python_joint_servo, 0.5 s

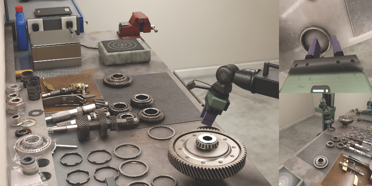R joints -40 141 165 11 -73 145, 614 509 53, 10 32 -94, 95 -30 0, 36. Torso joints 659. Base. Camera -744 1125 838, 88 -24 -42, -26 -97 0
arm.servo_j([-0.691, 0.141, 0.165, 0.193, -1.279, 2.537])
arm.gripper.move(0.036)
torso.move(0.659)
base.move(0.000, 0.000, 0.000)

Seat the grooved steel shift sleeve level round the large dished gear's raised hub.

arm.servo_j([-0.688, 0.146, 0.170, 0.164, -1.332, 2.544])
torso.move(0.655)
